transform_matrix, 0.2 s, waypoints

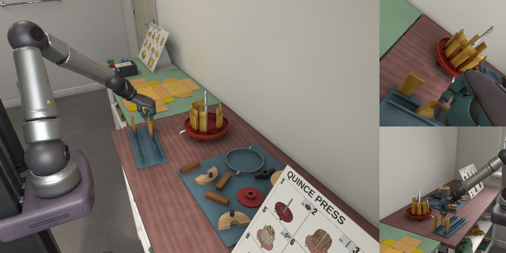R 434 324 111, 0 0 -100, 99 -13 0, 0, tips 15 37 124, 16 55 125, 6 44 72, -10 40 63, -21 40 57. Base. Camera 222 -763 736, 30 79 -53, 92 -38 -5
matrix: 0.126 0.992 0.000 0.434 0.992 -0.126 -0.003 0.324 -0.003 0.000 -1.000 0.111; gripper: 0.000; thumb: 0.015 0.037 0.124; index: 0.016 0.055 0.125; middle: 0.006 0.044 0.072; ring: -0.010 0.040 0.063; little: -0.021 0.040 0.057
base: 0.000 0.000 0.000

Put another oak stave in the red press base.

matrix: 0.126 0.992 0.000 0.434 0.992 -0.126 -0.003 0.324 -0.003 0.001 -1.000 0.137; thumb: 0.016 0.051 0.119; index: 0.018 0.043 0.121; middle: 0.006 0.044 0.070; ring: -0.010 0.040 0.060; little: -0.020 0.041 0.055
